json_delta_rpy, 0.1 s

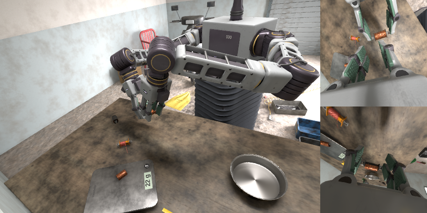R 686 142 1017, -9 49 -87, -98 -17 0, 61. L 701 217 1069, 10 -34 -93, -98 -18 -4, 37. Camera 889 673 1415, -37 -74 -56, -85 51 -11

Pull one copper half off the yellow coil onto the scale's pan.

{"right": {"position": {"x": 0.1, "y": 0.1, "z": 0.6}, "rotation": {"roll": -0.2, "pitch": 0.4, "yaw": -0.1}, "grip": 0.49}, "left": {"position": {"x": -5.8, "y": -6.7, "z": -5.8}, "rotation": {"roll": -0.1, "pitch": 0.2, "yaw": -0.1}}}
